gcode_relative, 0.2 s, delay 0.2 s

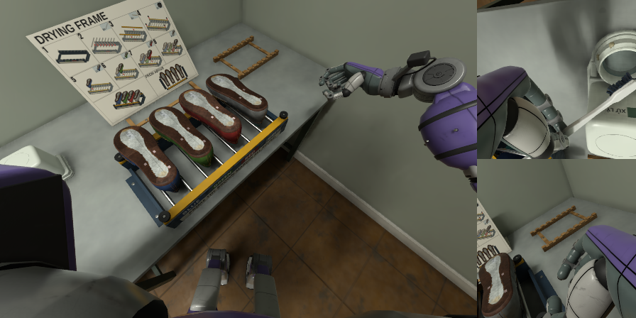R 544 -182 192, -13 81 -57, 99 12 -5, 13, tips 17 27 107, 17 67 108, 6 44 74, -10 40 66. L 186 627 129, 91 -36 -23, 36 38 85, 0, tips 16 -38 124, 20 -52 125, 5 -52 124, -13 -51 121. Base. Head 6 63. Camera 132 6 536, 45 5 -89, 10 -100 0

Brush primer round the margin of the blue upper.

T2 G91 G1 X-18.3 Y5.8 Z13.1
